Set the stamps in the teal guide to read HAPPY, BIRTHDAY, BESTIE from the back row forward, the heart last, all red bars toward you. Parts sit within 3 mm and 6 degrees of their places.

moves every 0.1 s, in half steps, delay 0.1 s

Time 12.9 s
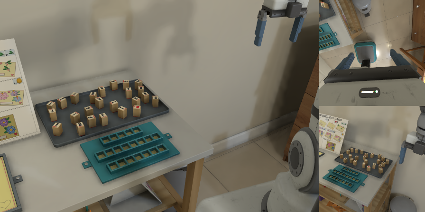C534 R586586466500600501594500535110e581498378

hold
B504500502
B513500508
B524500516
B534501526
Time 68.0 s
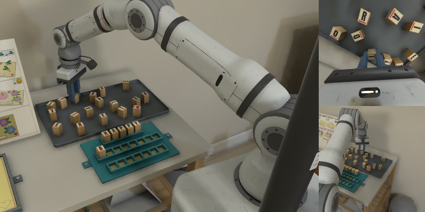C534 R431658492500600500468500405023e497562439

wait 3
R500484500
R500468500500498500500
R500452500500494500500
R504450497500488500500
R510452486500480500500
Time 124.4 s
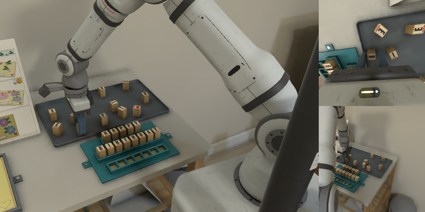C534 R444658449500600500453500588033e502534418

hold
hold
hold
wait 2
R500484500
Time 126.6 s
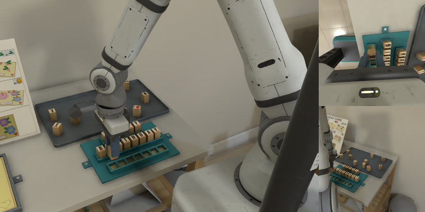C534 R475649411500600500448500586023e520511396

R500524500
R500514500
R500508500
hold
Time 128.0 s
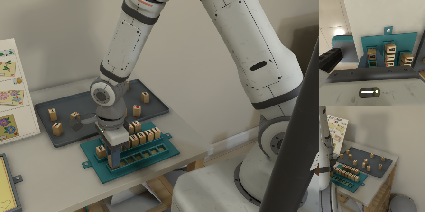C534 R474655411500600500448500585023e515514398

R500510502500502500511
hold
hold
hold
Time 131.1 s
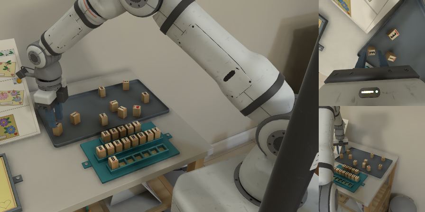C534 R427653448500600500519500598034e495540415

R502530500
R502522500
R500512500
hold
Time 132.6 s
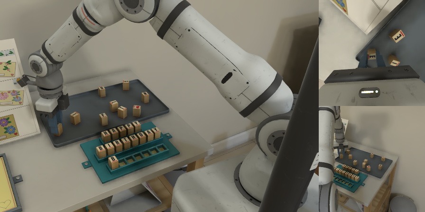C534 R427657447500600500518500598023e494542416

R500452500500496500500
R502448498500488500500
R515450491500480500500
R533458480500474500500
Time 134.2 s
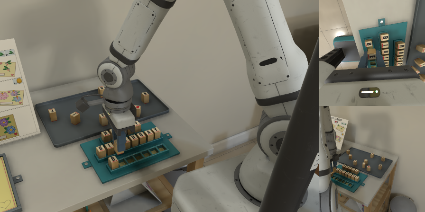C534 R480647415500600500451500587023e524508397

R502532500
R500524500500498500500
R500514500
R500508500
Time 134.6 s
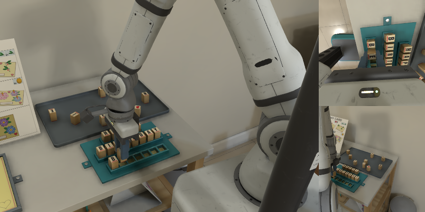C534 R480652414500600500448500585023e520511399

hold
R500500500
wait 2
R500500500
R500504500
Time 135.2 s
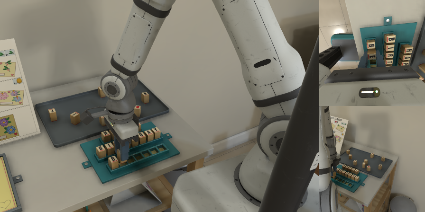C534 R480653415500600500448500585023e520511399

R500508500
R500510500
R500512500
R500512500
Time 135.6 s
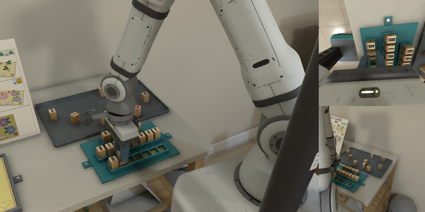C534 R480654415500600500448500585023e518512399

R500512500
R500510500
R500510500500500500511
hold
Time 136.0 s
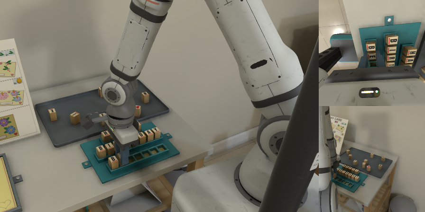C534 R480657415500600500448500585023e517514400

hold
R500500500
hold
hold
R500482500
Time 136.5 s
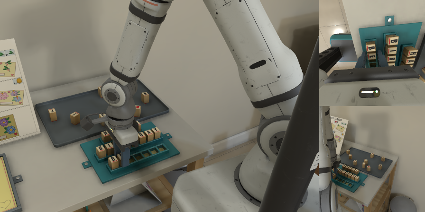C534 R480657415500600500448500585034e516514400

R500466502
R500462512500512500500
R498470531500526500500
R496478564500546500500
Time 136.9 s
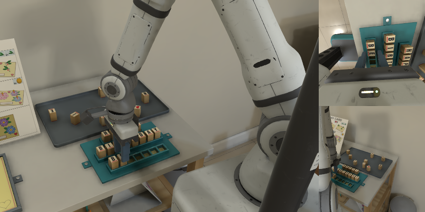C534 R480651416500600500453500588034e521511400

R494484595500560500500
R494490617500568500500
R493494625500570500500
R494494627500572500500
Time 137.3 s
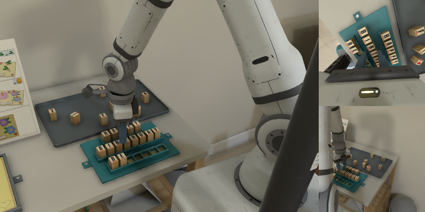C534 R479648436500600500493500600034e523513410

R494494629502572500500
R492496630502570500500
R492500630502570500500
R492502630500572500500
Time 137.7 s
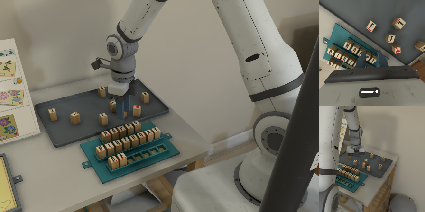C534 R477647459500600500536500593034e523518420

R494502629500570500500
R494504629502570500500
R492506628502570500500
R492508628502570500500
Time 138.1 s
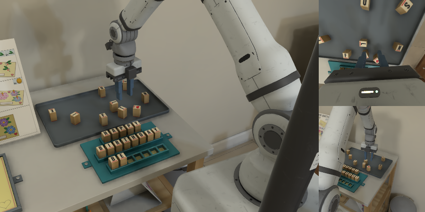C534 R476648489500600500581500559034e522530437

R493508625502568500500
R495510613502558500500
R495512593500546500500
R495512558500526500500
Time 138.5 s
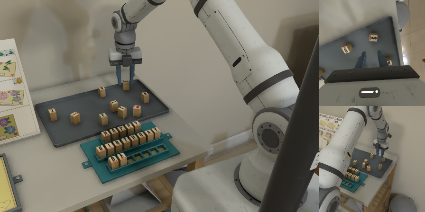C534 R474650513500600500598500518034e520545450

R497508529
R500504508
hold
R500502500
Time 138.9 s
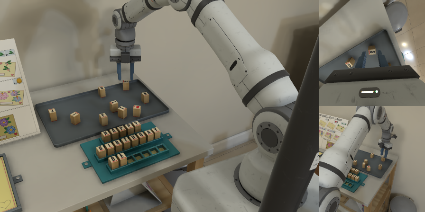C534 R474651519500600499599500511034e520548452

hold
hold
hold
R500508498500502500500
R500518498
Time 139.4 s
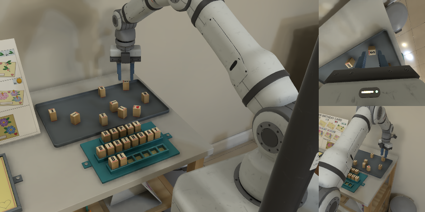C534 R474652519500600500599500511034e520549452

R500526498500502500500
R500528500
R500520500
R500512500
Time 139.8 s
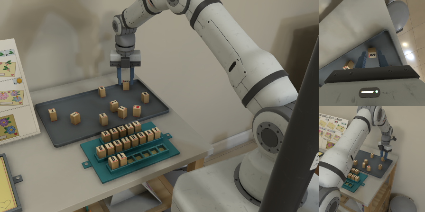C534 R474657519500600500600500510034e519551453

hold
hold
R500500500500500500480
hold
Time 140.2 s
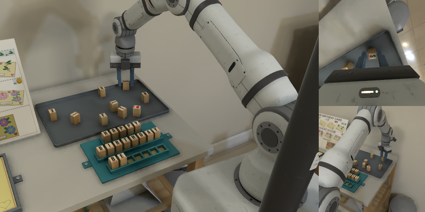C534 R474658519500600500600500510033e519552453

hold
hold
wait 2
R502484500
R502468500
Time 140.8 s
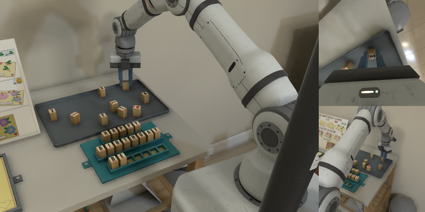C534 R474658519500600500600500510023e519552453

R500452500500490500500
R500448498500478500500
R501454484500462500500
R505462462500450500500
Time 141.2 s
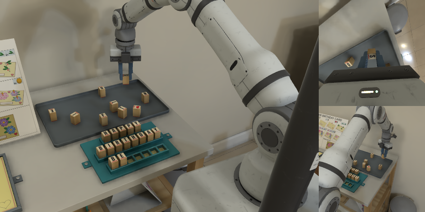C534 R474650519500600500599500517023e520547451

R507472429500444500500
R510480400500442500500
R514486379500442500500
R515490373498440500500
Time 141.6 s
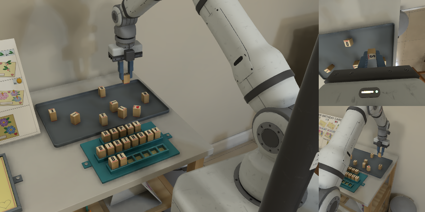C534 R475644506500600500586500552023e522535443

R515492373498442500500
R514494371498442500500
R516496369500442500500
R516498371500442500500
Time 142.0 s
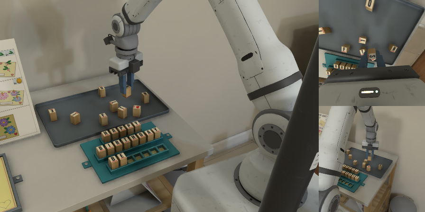C534 R479642477499600500553500585023e526519425

R515500373498442498500
R515502373498442498500
R514504371498440500500
R514504371498440500500
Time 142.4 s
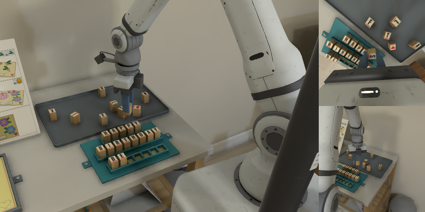C534 R482643451500600500514500599023e528511412

R513506373498442500500
R512508380498442500500
R512512400498444500500
R509514427500446500500
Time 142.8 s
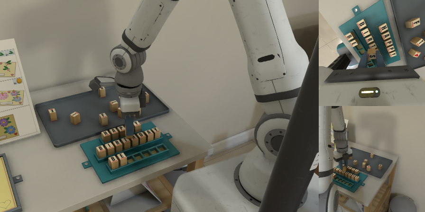C534 R485644425500600500472500596023e529507401

R505524460500460500500
R501532484498474500500
R500534498498488500500
R498526502
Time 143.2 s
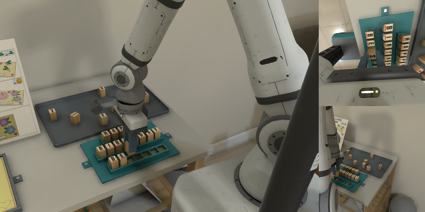C534 R486650418500600500449500586023e525509400

R500514500
R500506500
hold
hold
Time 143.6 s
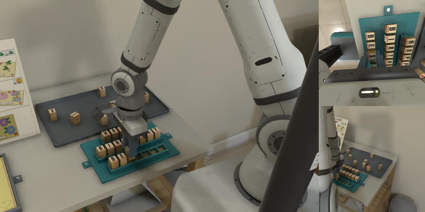C534 R486652418500600500448500586023e523510401

hold
R500500500
R500504500
R500508500
R500510500500498500500
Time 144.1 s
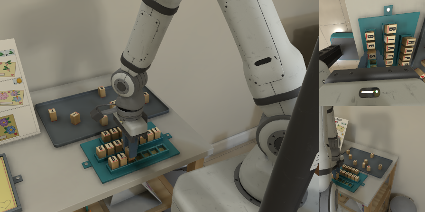C534 R485653418500600500448500586023e522511401

R500512500
R500512500
R500512500
R498512500
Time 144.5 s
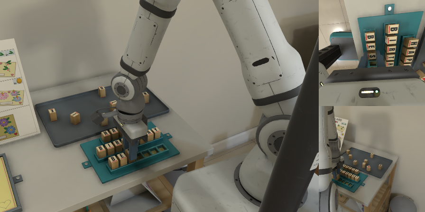C534 R486655418500600500448500585023e521512402

R498510500500500500511
R498506500
hold
hold
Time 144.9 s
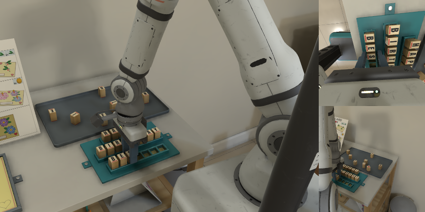C534 R485657418500600500448500585034e519513403

hold
hold
R500482500
R500464502
R499460514500494500500
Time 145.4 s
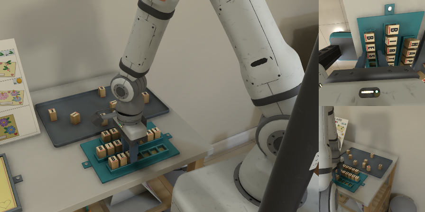C534 R485654418500600500448500585034e522511402

R494468534500488500500
R487478570500480500500
R481482601500472500500
R477488624500468500500
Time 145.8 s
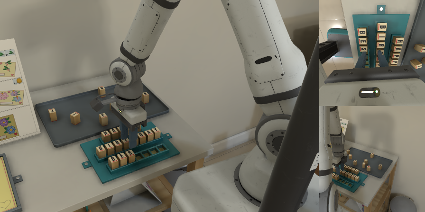C534 R483648431500600500437500577034e525511406

R475494635500466500500
R473500639500466500500
R473508637500468500500
R476514623502474500500
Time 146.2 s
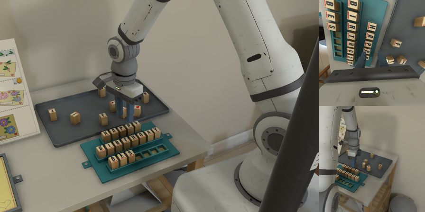C534 R478648458500600499420501561034e522518420

R482518601502480502500
R488516565502488502500
R494512534
R498508509
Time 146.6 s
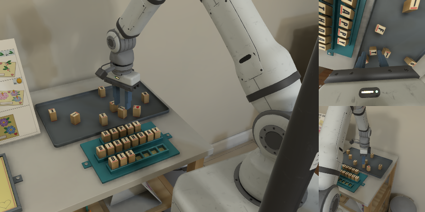C534 R475651473500600499415500553034e520524428

hold
hold
hold
R498508500
R498518500
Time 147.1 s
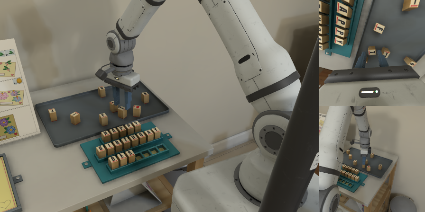C534 R475652474500600500415500553034e520525429

R498528498
R500530498500498500500
R500524498
R500514500500500500500
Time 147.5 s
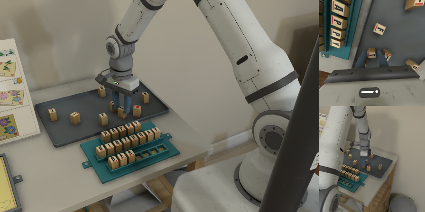C534 R474657473500600500415500552034e518528431

hold
hold
R500500500500500500480
hold
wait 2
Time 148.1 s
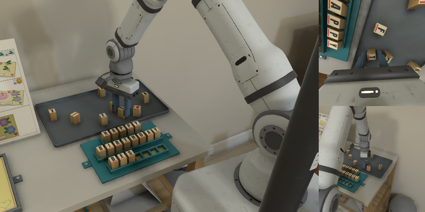C534 R474658473500600500415500552034e517529432

hold
hold
hold
hold
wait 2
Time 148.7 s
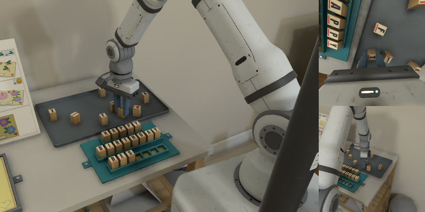C534 R474658473500600500415500552023e517529432

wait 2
R500484500
R500466500
R500450500500504500500
R502446498500508500500
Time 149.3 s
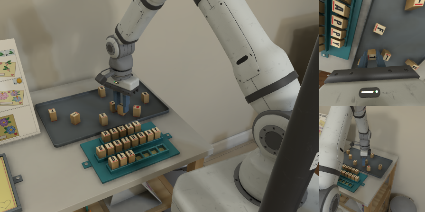C534 R474653473500600500415500553023e519526429

R505450483500514500500
R513458461500520500500
R522470425500524500500
R533478394500524498500
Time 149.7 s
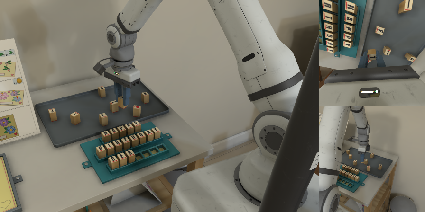C534 R477644466499600500423499564023e524518422

R541486370500522498500
R543494364500522500500
R543502362498524500500
R540508368498524498500
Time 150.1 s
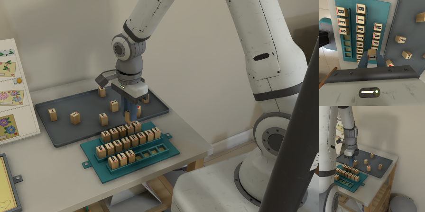C534 R485643439499600501434499575023e530509407

R534514392498522498500
R526520420500522500500
R514528457498518500500
R505534481498510500500
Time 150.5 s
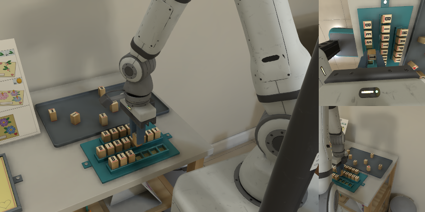C534 R491647422500600500446499584023e530507401

R499532496
R500524500500502500500
R500514500
R500508500
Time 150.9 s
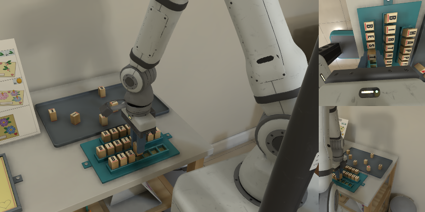C534 R491652421500600500448500585023e526509403

hold
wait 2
R500500502
R502502502
R504506501500498500500
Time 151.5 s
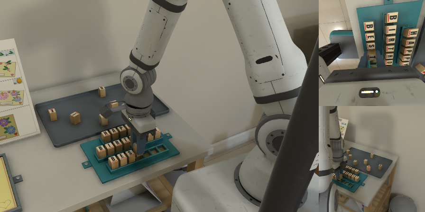C534 R491653421500600500448500585023e525510403

R502508500
R500510500
R500510500
R502510500
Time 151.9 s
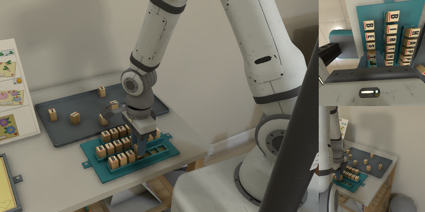C534 R491654421500600500447500585023e524511404

R502510500
R500510500
R502512502
R502510502502500500511
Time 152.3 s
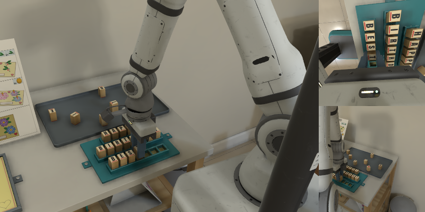C534 R491656421500600500447500585023e522512405

hold
hold
R502500502500500498500
hold
